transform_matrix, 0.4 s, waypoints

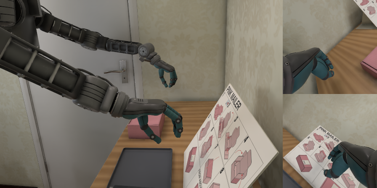R 469 -531 1004, 42 -8 -90, 89 -16 43, 37, tips 15 21 124, 21 73 125, 4 73 125, -13 74 122. L 681 73 971, 6 -4 -100, -80 59 -8, 6, tips 15 -37 124, 21 -56 125, 4 -59 125, -13 -59 122. Base. Camera 305 -1058 1283, 19 94 -28, 97 -22 -7
right matrix: 0.179 0.889 0.422 0.469 0.984 -0.162 -0.075 -0.531 0.001 0.428 -0.904 1.004; gripper: 0.037; thumb: 0.015 0.021 0.124; index: 0.021 0.073 0.125; middle: 0.004 0.073 0.125; ring: -0.013 0.074 0.122
left matrix: -0.591 -0.805 0.064 0.681 -0.807 0.589 -0.044 0.073 -0.002 -0.077 -0.997 0.971; gripper: 0.006; thumb: 0.015 -0.037 0.124; index: 0.021 -0.056 0.125; middle: 0.004 -0.059 0.125; ring: -0.013 -0.059 0.122
base: 0.000 0.000 0.000

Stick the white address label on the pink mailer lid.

right matrix: 0.179 0.889 0.421 0.469 0.984 -0.162 -0.075 -0.531 0.001 0.428 -0.904 1.004; gripper: 0.038
left matrix: -0.591 -0.805 0.063 0.681 -0.807 0.589 -0.044 0.073 -0.002 -0.077 -0.997 0.971; gripper: 0.007; thumb: 0.015 -0.035 0.124; index: 0.021 -0.058 0.126; middle: 0.004 -0.058 0.126
base: -0.042 0.019 -0.099
